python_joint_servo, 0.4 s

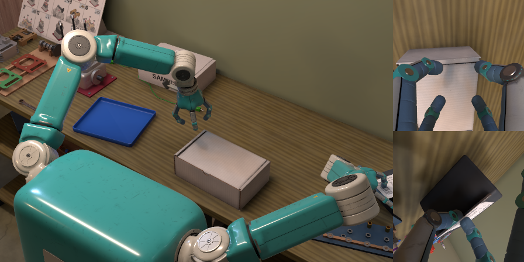R joints 107 68 -123 93 50 -52 106, 639 -458 76, 65 -42 -64, 53 -35 77, 1, tips 0 -2 121, 91 0 113, 0 12 123, -89 0 115. L joints 127 43 -110 88 121 -66 -81, 522 104 166, 17 -3 -99, 75 65 11, 56, tips 0 35 123, 34 0 123, 0 -34 123, -35 0 123. Torso joints 329. Base. Camera -624 -695 1296, 63 43 -64, 56 -83 -1
right.servo_j([1.865, 1.180, -2.152, 1.621, 0.865, -0.902, 1.848])
right.gripper.move(0.001)
right.move_thumb(0.000, -0.002, 0.121)
right.move_index(0.091, 0.000, 0.113)
right.move_middle(0.000, 0.012, 0.123)
right.move_ring(-0.089, 0.000, 0.115)
left.servo_j([2.212, 0.748, -1.922, 1.541, 2.106, -1.146, -1.407])
left.gripper.move(0.056)
left.move_thumb(0.000, 0.035, 0.123)
left.move_index(0.034, 0.000, 0.123)
left.move_middle(0.000, -0.034, 0.123)
left.move_ring(-0.035, 0.000, 0.123)
torso.move(0.329)
base.move(0.000, 0.000, 0.000)

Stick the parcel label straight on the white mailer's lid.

right.servo_j([1.875, 1.198, -2.145, 1.679, 0.732, -0.975, 1.938])
right.gripper.move(0.000)
right.move_thumb(0.000, 0.007, 0.115)
right.move_index(0.091, 0.000, 0.112)
right.move_middle(0.000, -0.006, 0.112)
right.move_ring(-0.092, 0.000, 0.113)
left.servo_j([2.213, 0.749, -1.922, 1.543, 2.106, -1.146, -1.406])
left.move_index(0.035, 0.000, 0.123)
left.move_middle(0.000, -0.035, 0.123)
left.move_ring(-0.035, 0.000, 0.124)
base.move(0.000, 0.000, -0.001)
